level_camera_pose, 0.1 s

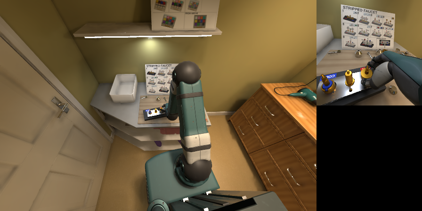R 31 749 546, -49 83 26, 45 -1 89, 29, tips 14 26 124, 24 70 126, 6 70 125. Base. Head -12 52. Camera 821, 0 78 62, 100 0 0
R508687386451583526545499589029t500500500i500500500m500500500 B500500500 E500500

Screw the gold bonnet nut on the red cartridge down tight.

R508688386441569541557500582013t502513497i499492498m500495498
